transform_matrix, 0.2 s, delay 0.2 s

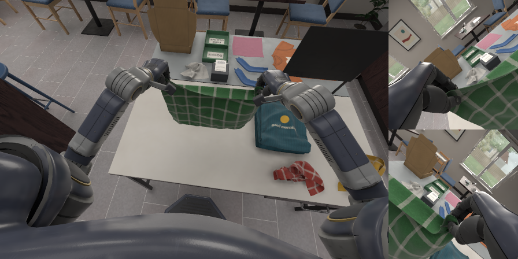R 530 -170 1224, 34 7 -94, 92 20 34, 0, tips 15 46 121, 21 57 125, 4 57 124, -13 53 122, -28 55 109. L 530 181 1222, 34 -5 -94, -93 13 -34, 0, tips 15 -39 125, 21 -51 126, 4 -48 126, -12 -47 122, -28 -49 109. Base. Head 8 62. Camera 97 12 1681, 46 6 -88, 14 -99 0
right matrix: -0.209 0.919 0.335 0.530 0.978 0.197 0.071 -0.170 -0.001 0.343 -0.939 1.224; gripper: 0.000; thumb: 0.015 0.046 0.121; index: 0.021 0.057 0.125; middle: 0.004 0.057 0.124; ring: -0.013 0.053 0.122; little: -0.028 0.055 0.109
left matrix: -0.137 -0.931 0.339 0.530 -0.991 0.127 -0.049 0.181 0.003 -0.342 -0.940 1.222; gripper: 0.000; thumb: 0.015 -0.039 0.125; index: 0.021 -0.051 0.126; middle: 0.004 -0.048 0.126; ring: -0.012 -0.047 0.122; little: -0.028 -0.049 0.109
base: 0.000 0.000 0.000
head: 0.141 1.081

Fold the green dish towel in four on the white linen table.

right matrix: -0.209 0.919 0.335 0.529 0.978 0.196 0.073 -0.171 0.001 0.343 -0.939 1.224; thumb: 0.017 0.057 0.116; index: 0.020 0.048 0.121; middle: 0.004 0.055 0.123
left matrix: -0.137 -0.931 0.339 0.529 -0.991 0.128 -0.048 0.180 0.001 -0.342 -0.940 1.223; thumb: 0.018 -0.064 0.114; index: 0.020 -0.038 0.120; middle: 0.005 -0.042 0.122
base: -0.003 0.036 -0.001
